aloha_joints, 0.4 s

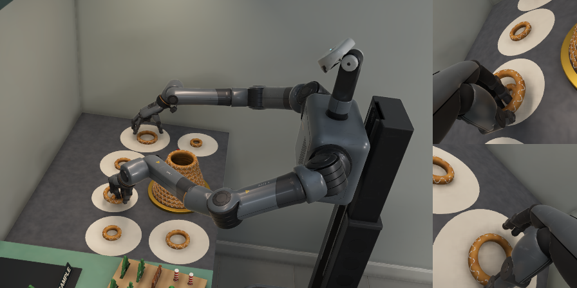R joints 39 50 -32 59 66 -48 -7, 705 -436 44, -1 0 -100, 98 18 -1, 95, tips 17 -9 123, 29 102 125, 6 102 124, -13 40 66. L joints 61 28 -63 65 71 -46 -5, 701 17 53, 0 1 -100, -65 76 1, 9, tips 16 -34 124, 25 -60 125, 6 -59 125, -13 -40 60. Torso joints 670. Base. Camera 385 1317 1233, 1 -82 -57, -99 -9 11
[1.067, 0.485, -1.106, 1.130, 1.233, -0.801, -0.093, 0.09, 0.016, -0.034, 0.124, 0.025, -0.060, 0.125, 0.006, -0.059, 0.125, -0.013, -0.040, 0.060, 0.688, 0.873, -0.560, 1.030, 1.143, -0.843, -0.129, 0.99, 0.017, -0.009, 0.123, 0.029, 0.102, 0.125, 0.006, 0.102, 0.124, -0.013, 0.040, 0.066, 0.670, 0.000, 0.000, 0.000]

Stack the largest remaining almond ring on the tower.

[1.108, 0.653, -1.087, 1.493, 1.138, -0.936, 0.210, 0.00, 0.020, -0.063, 0.112, 0.024, -0.046, 0.120, 0.006, -0.045, 0.118, -0.013, -0.041, 0.057, 0.687, 0.873, -0.559, 1.032, 1.143, -0.843, -0.128, 0.98, 0.017, -0.009, 0.123, 0.029, 0.101, 0.125, 0.006, 0.102, 0.124, -0.013, 0.041, 0.066, 0.670, 0.000, 0.000, 0.000]
